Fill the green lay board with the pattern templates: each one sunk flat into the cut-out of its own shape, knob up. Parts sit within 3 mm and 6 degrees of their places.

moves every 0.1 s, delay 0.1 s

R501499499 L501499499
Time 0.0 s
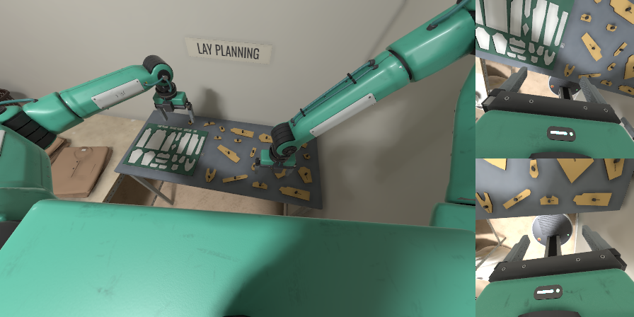C559 R534643318500600499600500493110e593516320 L436626375500600499600500493110e369571311

B501502501
B504509503
R500500499 B509518507
B514527511
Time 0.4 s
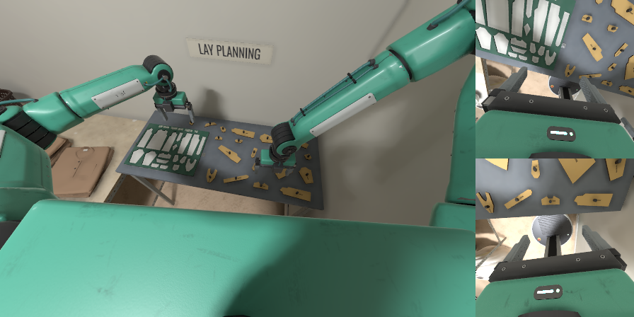C559 R533643319500600499600500493110e591516321 L435626375499600500600501493110e367572312

B517535514
B520543516
B523550519
B526554521
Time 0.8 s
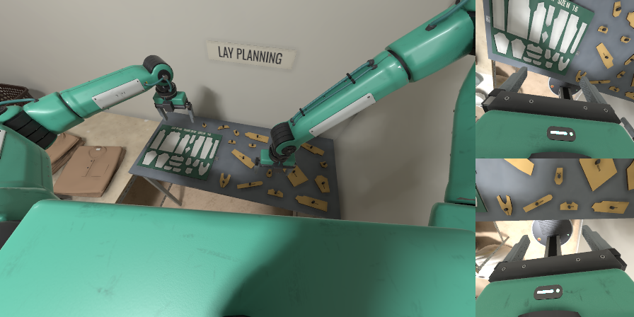C559 R534643318500600499600500493110e596516317 L436626375500600499600500493110e372572310

B527557522
B528560523
B529562524
B529561524
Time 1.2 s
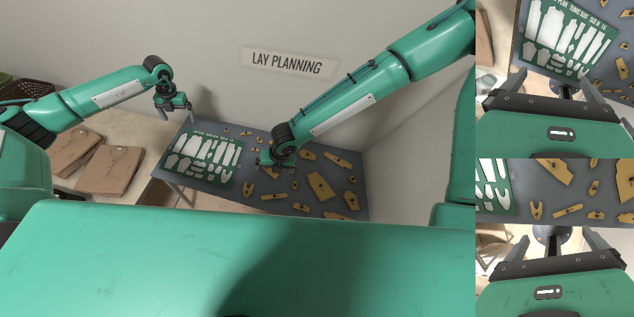C559 R534643318500600499600500493110e592516320 L436626375500600499600500493110e368571311

B528559523
B526556522
B524553520
B522547518
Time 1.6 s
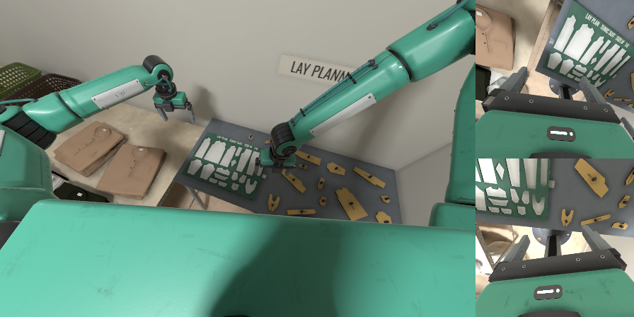C559 R534643318500600499600500493110e594516319 L436627374500600499600500493110e369571310

B519539515
L503498498 B516532513
B511524509
B507515506
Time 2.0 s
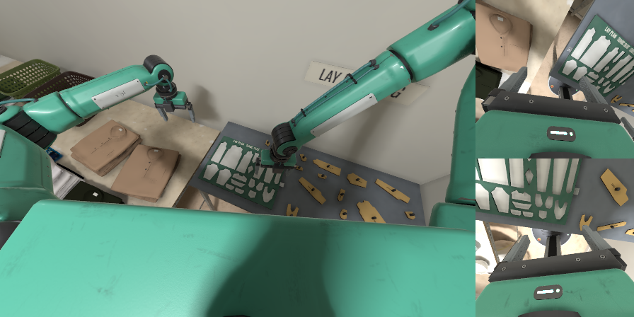C559 R535643317500600499600499493110e596516318 L437627374500600499600500493110e371571310

hold
hold
hold
hold
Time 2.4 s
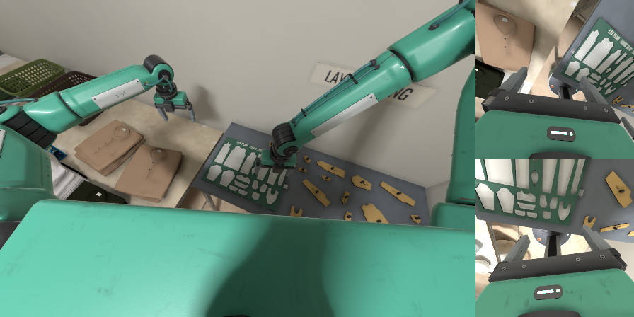C559 R534643318500600499600500493110e593516320 L436626375500600500600500493110e369571311

hold
hold
hold
hold
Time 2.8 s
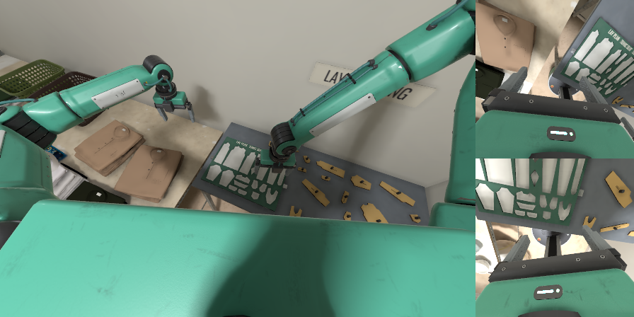C559 R534643318500600499600500493110e593516319 L436627375500600499600500493110e369571310

hold
hold
R501500499 L501499499
R500504499e500506501 L500504499e502506502
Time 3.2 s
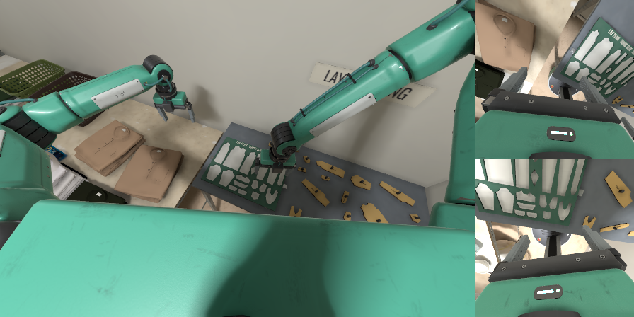C559 R534643318500600499600500493110e593516320 L436626375500600499600500493110e369571311

R500512499e500514500 L500512499e502514502
R501520499e500522500 L501520499e502521502
R501525499e500526501 L501524499e502524502
R501526499e500528502 L501525499e502525501
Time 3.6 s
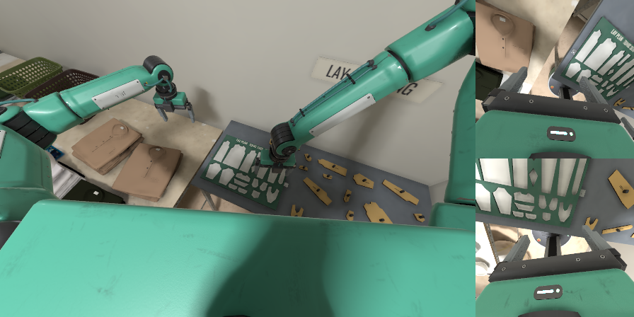C559 R534643318500600499600500493110e593517320 L436627375500600499600500493110e369572311

R501524498e500526502 L501524498e502524501
R501519498e500521500 L501519498e502521502
R501512498e501515498 L501511498e502517502
hold
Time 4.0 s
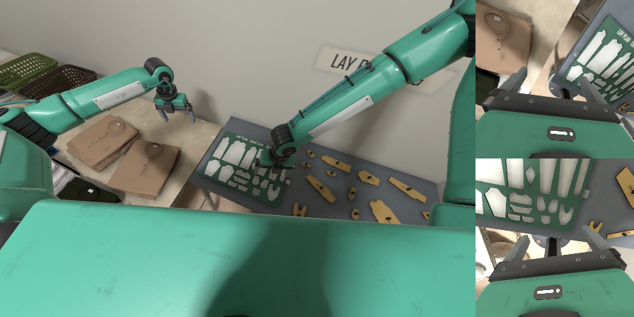C559 R534643318500600499600500493110e593516320 L436627375500600499600500493110e369571311

hold
hold
L501500499
hold
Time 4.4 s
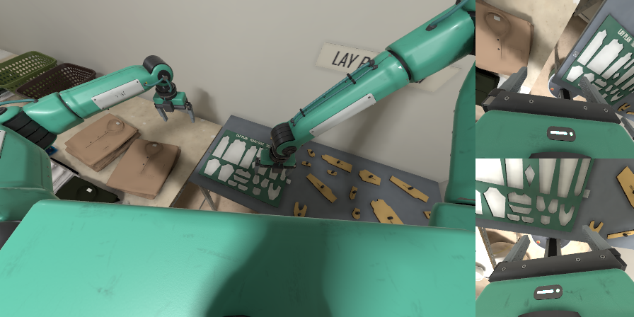C559 R534643318500600499600500493110e593516320 L436627375500600499600500493110e369572311

R501501501500501500493e504505500 L499499498
R502502506500504500500e513514500 L494499494
R504504513500508500493e522523500 L486499488
R506507522500512501500e527531500 L477499482
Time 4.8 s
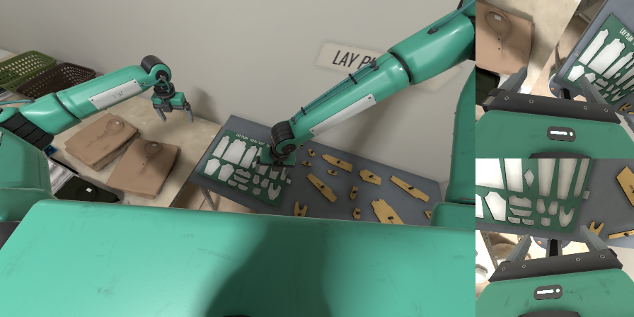C559 R535644323500600499599500484096e598521320 L431626372500600500600500493110e366571308

R508511531501517501493e530539499 L469499476
R509513537501520500500e529547498 L463499471
R510515541500522500493e527552496 L459499469
R511515543500524500500e520546496 L457499468
